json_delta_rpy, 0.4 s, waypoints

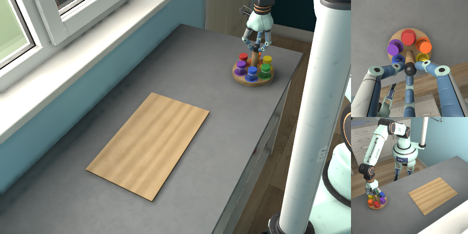R 614 -82 144, 1 0 -100, -15 -99 0, 24, tips 0 -19 146, 19 11 146, -17 10 146. Base. Camera -308 482 854, 68 -16 -72, -29 -96 -6

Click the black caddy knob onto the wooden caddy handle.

{"arm": {"position": {"x": -0.1, "y": 0.3, "z": 0.3}, "grip": 0.30, "thumb": {"thumb_x": 0.0, "thumb_y": -9.9, "thumb_z": 1.1}, "index": {"index_x": 6.1, "index_y": 4.1, "index_z": 1.0}, "middle": {"middle_x": -9.0, "middle_y": 4.7, "middle_z": 0.1}}, "base": {"forward": -0.1, "left": -0.2, "turn_left": 0.0}}
